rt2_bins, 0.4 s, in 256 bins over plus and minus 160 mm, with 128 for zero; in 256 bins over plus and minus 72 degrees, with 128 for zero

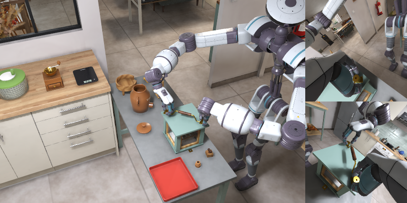R 738 -82 226, 0 0 -100, -23 97 0, 17, tips 22 39 153, 34 76 154, 9 77 154. L 565 93 228, 1 0 -100, 38 93 1, 34, tips 21 -31 153, 34 -85 155, 9 -85 155. Base. Camera 1320 1166 1514, -27 -70 -66, -93 37 -1

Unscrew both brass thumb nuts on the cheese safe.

0 129 128 129 128 128 212 250 128 128 128 128 128 128 128 128 128 128 127 128 127 129 44 197 128 125 128 128 133 128 128 132 128 128 128 128
